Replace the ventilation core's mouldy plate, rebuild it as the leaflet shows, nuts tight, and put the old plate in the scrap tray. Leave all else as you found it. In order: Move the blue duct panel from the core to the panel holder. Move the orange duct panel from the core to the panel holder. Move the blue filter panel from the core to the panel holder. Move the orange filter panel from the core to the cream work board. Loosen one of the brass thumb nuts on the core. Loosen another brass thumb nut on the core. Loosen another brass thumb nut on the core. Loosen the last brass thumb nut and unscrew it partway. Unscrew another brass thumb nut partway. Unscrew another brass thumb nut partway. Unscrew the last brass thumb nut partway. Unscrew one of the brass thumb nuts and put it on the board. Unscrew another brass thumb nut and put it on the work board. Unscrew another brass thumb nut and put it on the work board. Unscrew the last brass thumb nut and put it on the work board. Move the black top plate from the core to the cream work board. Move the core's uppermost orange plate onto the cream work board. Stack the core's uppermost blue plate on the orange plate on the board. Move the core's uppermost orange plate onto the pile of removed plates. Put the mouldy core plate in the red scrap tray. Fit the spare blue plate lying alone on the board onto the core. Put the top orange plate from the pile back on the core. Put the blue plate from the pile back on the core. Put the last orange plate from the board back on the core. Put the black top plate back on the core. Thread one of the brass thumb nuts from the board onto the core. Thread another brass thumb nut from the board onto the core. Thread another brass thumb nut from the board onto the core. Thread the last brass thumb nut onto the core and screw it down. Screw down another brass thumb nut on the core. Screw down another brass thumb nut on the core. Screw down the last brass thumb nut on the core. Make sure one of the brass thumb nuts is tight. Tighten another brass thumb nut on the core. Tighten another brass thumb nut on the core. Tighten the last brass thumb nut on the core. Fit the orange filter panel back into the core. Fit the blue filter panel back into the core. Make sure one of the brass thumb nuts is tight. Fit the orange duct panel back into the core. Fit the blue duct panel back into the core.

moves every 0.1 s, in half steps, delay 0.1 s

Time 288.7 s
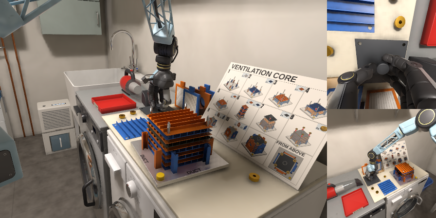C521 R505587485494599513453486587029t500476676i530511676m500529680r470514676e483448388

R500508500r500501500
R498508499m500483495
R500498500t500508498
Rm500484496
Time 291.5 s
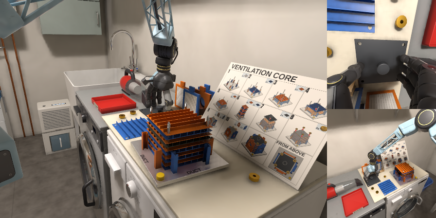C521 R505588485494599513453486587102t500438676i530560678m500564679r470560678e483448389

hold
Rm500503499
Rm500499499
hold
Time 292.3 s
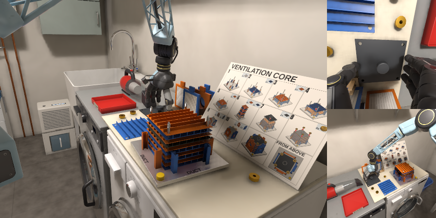C521 R505586485494599513453486587122t500427676i530571679m500572678r470571678e482447388

R502448489
R504448472497500501500
R506450453496502500500
R508448435
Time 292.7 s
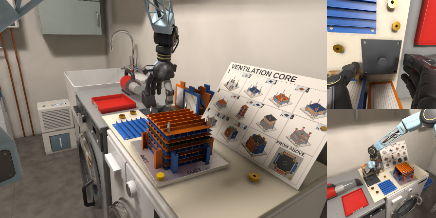C521 R506575482495599512453487587122t500426676i530571679m500572678r470571678e480440383

R510444423497502498500
R512442415496502500500
R512442412496502500500
R513442410496502500500
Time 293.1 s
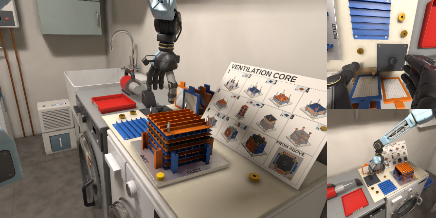C521 R508563466496599510454489588122t500426676i530571679m500572678r470571678e475429371

R513442410496504500500
R513444410496504500500
R512450408496502500500
R512460403493502500500
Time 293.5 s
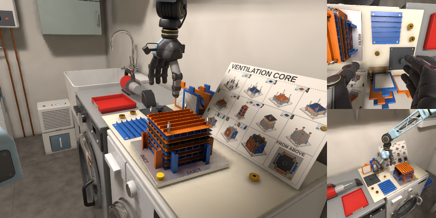C521 R511551447498600508456492589122t500426676i530571679m500572678r470571678e467418357

R514474400
R515488398496504500500
R516496396496504500500
R514498400496502500500
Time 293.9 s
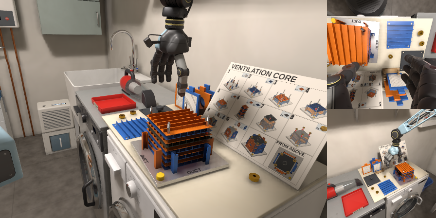C521 R514545426498600506457494590122t500426676i530571679m500572678r470571678e458410345

R514502409496502500500
R512504419496502500500
R510508432496502500500e491494476
R507512444496502500500e496496479
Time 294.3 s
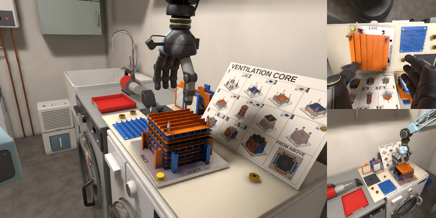C521 R517545406499600504459496591122t500426676i530571679m500572678r470571678e453407337

R505514459
R503520479
R501522491
R501514498
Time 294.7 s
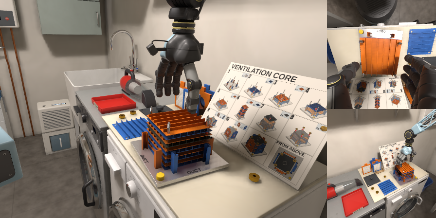C521 R518548397499600502460498591122t500426676i530571679m500572678r470571678e453407334

hold
hold
R499516502498502499500
R499534502
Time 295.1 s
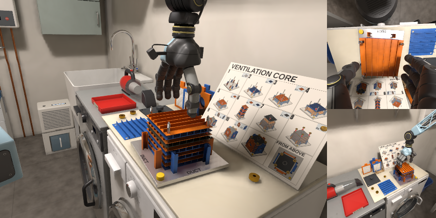C521 R518550397499600502460498591122t500426676i530571679m500572678r470571678e454407334

R499542502498502499500
R500540500
R498534499
R500526500
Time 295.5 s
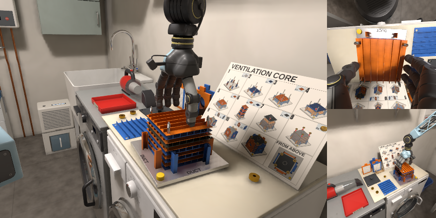C521 R518558397500600500461500592122t500426676i530571679m500572678r470571678e459410337

R498514499
hold
Rr500501500
Ri500501499
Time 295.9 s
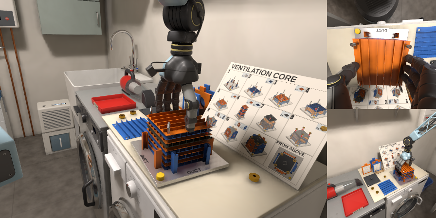C521 R518561397500600500461500592122t500426676i530571678m500572678r470571678e461411337

Rt500500499
Rt500502500i500499500m500498500r500499500
Rt500505500i500496500m500495500r500496500
Rt500509500i500492500m500491500r500492500
Rt500511500i500489500m500489500r500489500
Rt500504501i500498501m500498501r500499500
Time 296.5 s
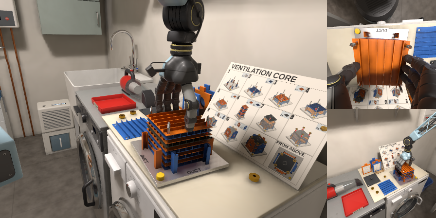C521 R518561397500600501461499592115t500429676i530568678m500568678r470568678e460411337

Rt500511502i500495501m500495501r500496501
Rt500518502i500493501m500493501r500494501
Rr500493501
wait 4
R500500500
R500490500
R500478500
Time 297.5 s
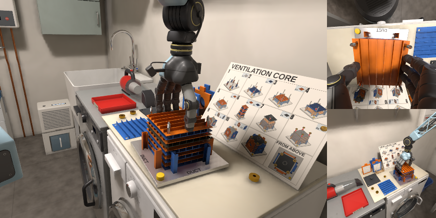C521 R518561397500600501461500592114t500430676i530567678m500567678r470568678e460411337

R500468500
R500464500
R502462501
R500462500
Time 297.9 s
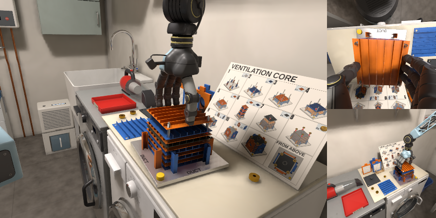C521 R518556397500600501461500592114t500430676i530567678m500568678r470568678e456409336

R503464495
R507468488500498500500
R516476472
R526482455
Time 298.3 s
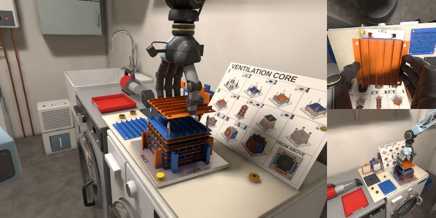C521 R518548396500600501460500592114t500430676i530567678m500568678r470568678e452406335

R536490438500498500500
R543498426
R548504417499496502500
R551508412
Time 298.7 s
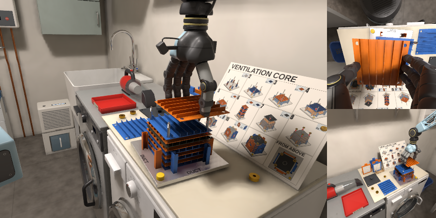C521 R526546384500600501459499591114t500430676i530567678m500568678r470568678e451406330

R550514413498496499500e522512462
R547524419
R542542427500496500500
R538560439
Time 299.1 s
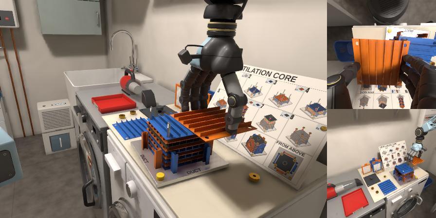C521 R536549365500600500456499590114t500430676i530567678m500568678r470568678e456408322

R531576446498498499500
R528584452499496497500
R523582460
R519576467499498497500
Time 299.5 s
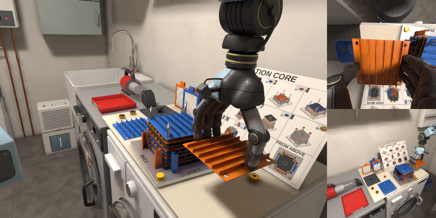C521 R544564353499600501454499589114t500430676i530567678m500568678r470568678e468415317

R513570477498498499500
R507566488
R504558493
R500550500
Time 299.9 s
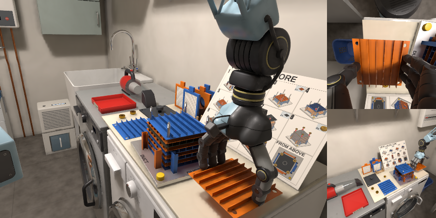C521 R547580348499600500453499588114t500430676i530567678m500568678r470568678e479423315

R497540501
R500530500
R500516500
hold
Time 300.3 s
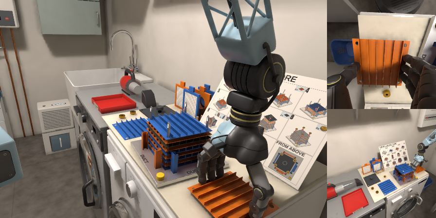C521 R547589348499600500453499588114t500430676i530567678m500568678r470568678e484428316

hold
R500500500
R500500500501498498500
R497502501
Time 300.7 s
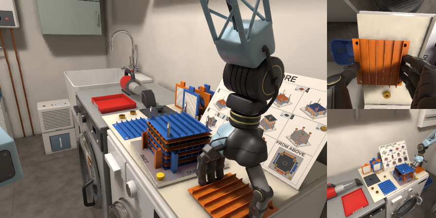C521 R547590348500600500453500588114t500430676i530567678m500568678r470568678e485428316

R496502500500500496500
R497506501
R499508502
R500508500
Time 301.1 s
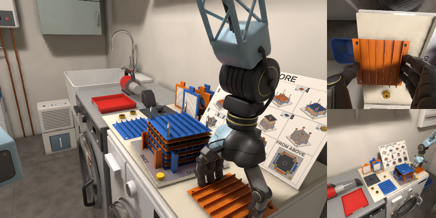C521 R547591348502600501452500588114t500430676i530567678m500568678r470568678e484428317

R500508500
R500508500
R500498500
hold
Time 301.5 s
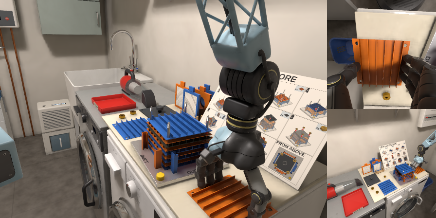C521 R547592348501600501452500588114t500430676i530568678m500568678r470568678e485429316

hold
hold
R500500500
hold
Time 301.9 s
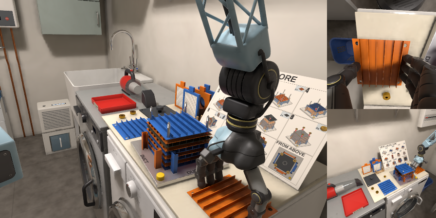C521 R547592348502600501452500588114t500430676i530568678m500568678r470568678e485428317

Rt500516501
Rt500510501i500495501m500495501r500496501
Rt500502500i500501500m500501500r500501500
Rt500497500i500504500m500503500r500503500
Rt500496500m500504500r500504500
Rt500495499i500504500
Rt500497500
Rt500499500i500502500
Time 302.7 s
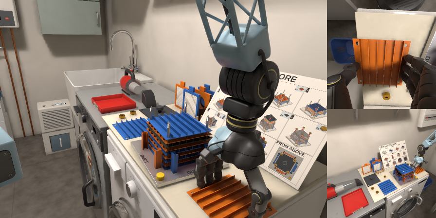C521 R547592348502600501452500588121t500427676i530571678m500571678r470571679e485428317

R500496500r500500499
R498478499
R498458499
R498438499i500499500
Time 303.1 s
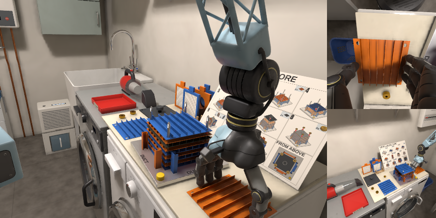C521 R547590348502600501452500588122t500426676i530572678m500572678r470571678e484427317

R499430502500502500500
R497430510501514503500
R491434516501532503500
R483430529502548501500
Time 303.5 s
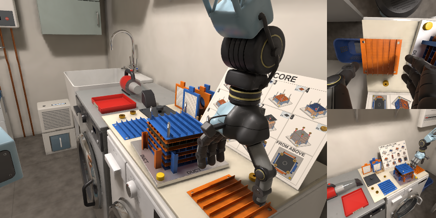C521 R546576348502600501456500590122t500426676i530572678m500572678r470572678e475420316

R476422542500558500500
R472416548499562502500
R469418554501566503500
R464428562501566503500
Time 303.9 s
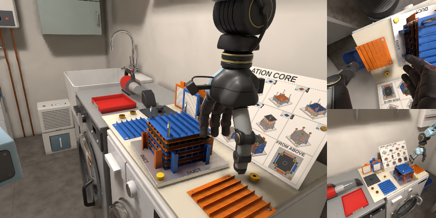C521 R541559356502600500495500600122t500426676i530572678m500572678r470572678e462411324

R458440573502566501500
R455462582502566501500
R451478585501566503500
R451490585501564503500
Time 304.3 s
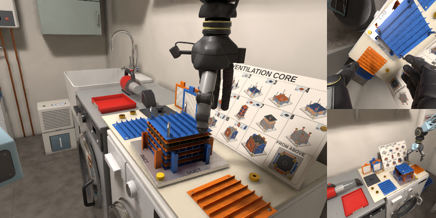C521 R533547371502600500544499590122t500426676i530572678m500572678r470572678e449405333

R456494581502558501500
R459500571502552501500
R465504561502546501500
R472508548502536501500
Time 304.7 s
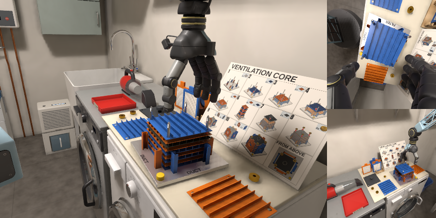C521 R523545388501600500578499562122t500426676i530572678m500572678r470572678e444404341

R479512536503528499500
R488520521503520499500
R495522509502514501500
R499516502
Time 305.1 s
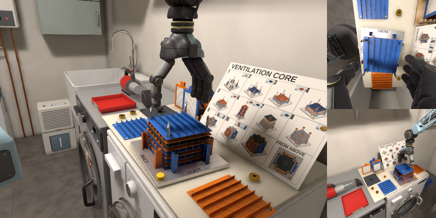C521 R518548396502600501590498543122t500426676i530572678m500572678r470572678e444404345

R500506500
hold
hold
R502520501
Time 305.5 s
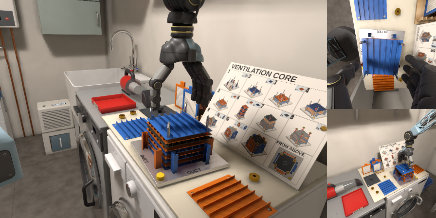C521 R518550397501600501592499540122t500426676i530572678m500572678r470572678e445405346

R503540502498500499500e533514507
R505554503
R503554499
R500544500
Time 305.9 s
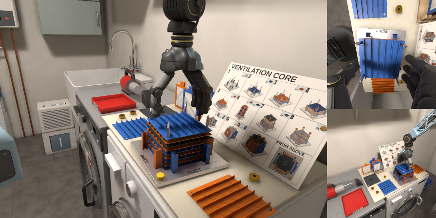C521 R519557397501600500592499540122t500426676i530572678m500572678r470572678e451407347

R500532500
R500518500
hold
hold
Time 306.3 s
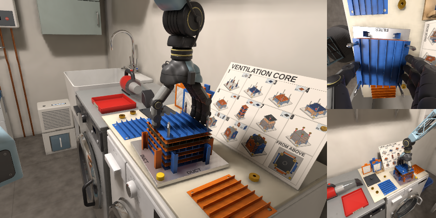C521 R519564397501600500592499540122t500426676i530572678m500572678r470572678e455410350

hold
Rt500503500i500496500m500497500r500496500
Rt500507500i500493500m500494500r500492500
Rt500510500i500490500m500491500r500489500
Ri500499500m500497500r500499500
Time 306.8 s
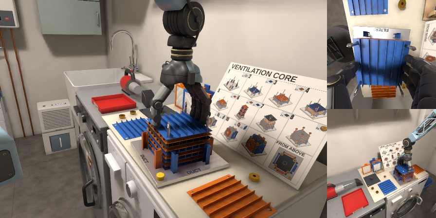C521 R519564397501600500592499540119t500427676i530569678m500570678r470569678e455410350

Rt500504501i500498501r500497501
Rt500511502i500494501m500496501r500493501
Rt500516502i500491501m500493501r500490501
Rm500493501
hold
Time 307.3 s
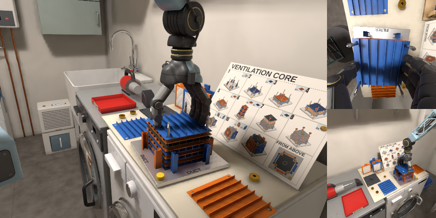C521 R519564397501600500592499540114t500430676i530568678m500568678r470568678e455410350

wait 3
R500496500
R500484500
R500470500
R500462500
R500462500
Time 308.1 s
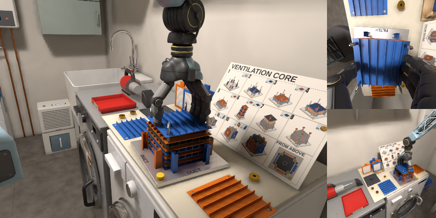C521 R519561397501600500592499540114t500430676i530568678m500567678r470568678e453409349

R500462500
R500462500
R500460500
R502464492
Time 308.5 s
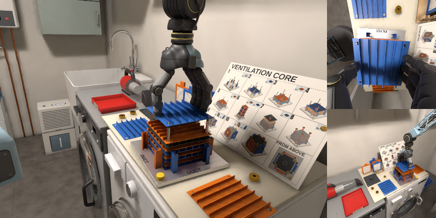C521 R519553397502600500592498540114t500430676i530568678m500568678r470568678e448406346

R510470483
R519478467
R528484452499498502500
R537492436
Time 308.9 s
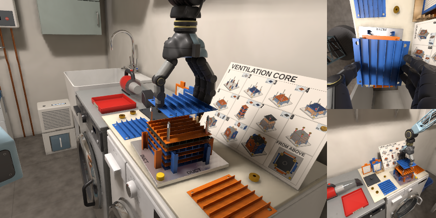C521 R521547393502600500592498540114t500430676i530568678m500568678r470568678e444404344

R545498422500496500500
R550504413
R550508409500496500500
R550518413
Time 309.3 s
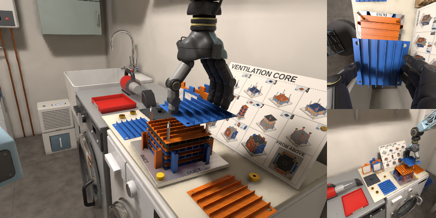C521 R530546378501600500591499543114t500430676i530568678m500568678r470568678e447404339

R546530420500498500500
R539548432498496499500
R532568445e556528479
R527582453498498499500e564534481
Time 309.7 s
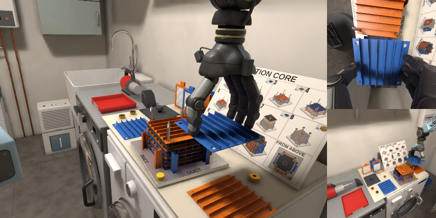C521 R540552361501600501589499545114t500430676i530568678m500568678r470568678e455408334

R523588456500498500500
R521584464501496498500
R517576471
R512566475499498497500
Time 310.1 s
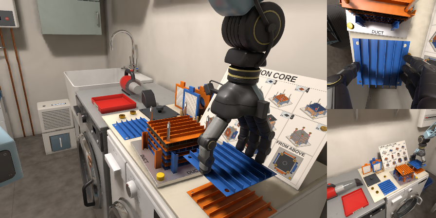C521 R545570351500600501588499547114t500430676i530568678m500567678r470568678e469416331

R508558482498498499500
R505548491
R503536499
R500522500
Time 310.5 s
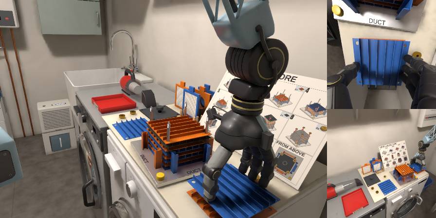C521 R547583347500600500588500548114t500430676i530568678m500567678r470568678e478422330

hold
R500502500
hold
hold
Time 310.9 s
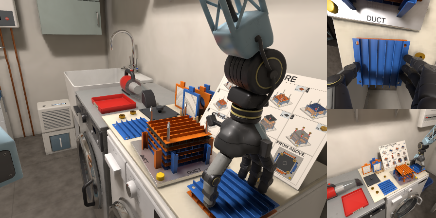C521 R548586347501600500588499548114t500430676i530568678m500567678r470568678e480424331

R500500500500498500500
R499502502
R499504502
R500506500
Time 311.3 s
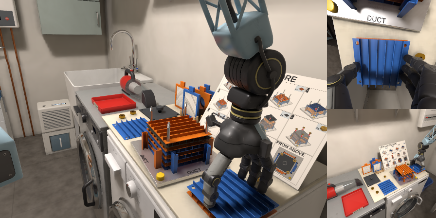C521 R548587347501600500587499549114t500430676i530568678m500567678r470568678e481424331

R500508500
R500508500
R500508500
R500508500499498497500
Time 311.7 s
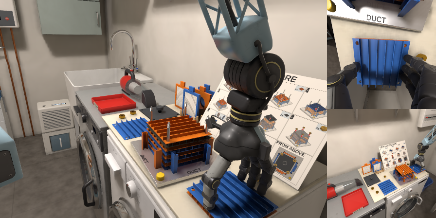C521 R548588348501600500587499549114t500430676i530568678m500567678r470568678e482425331

R500498500500500500500
R500498500500500500500
hold
hold
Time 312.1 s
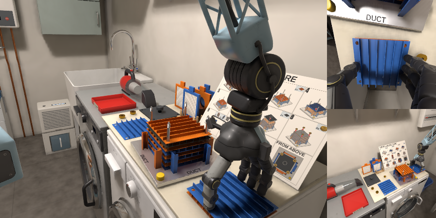C521 R548589347501600500587500549114t500430676i530568678m500567678r470568678e482425331

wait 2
Rt500515501r500491501
Rt500510501i500495501m500496501r500494501
Rt500502500i500501500m500501500r500500501
Rt500497500i500504500m500504500r500504500
Rt500496500r500504500
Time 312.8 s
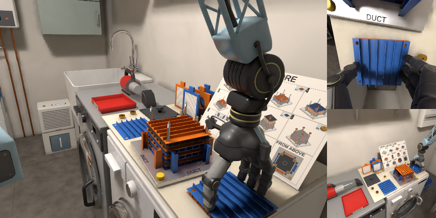C521 R548589347501600500587499549114t500430676i530568678m500568679r470568678e482425331

Rt500495500
Rt500496499
Rt500497499
R499496502
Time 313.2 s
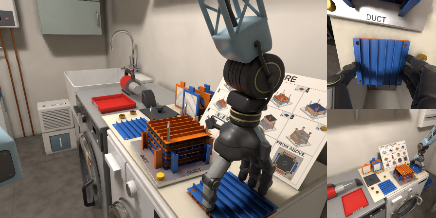C521 R548589348501600500587499549121t500426676i530571678m500571679r470571678e482425331

R499478502
R499458502501496498500t500501500
R494444506501484498500
R490438513500472500500
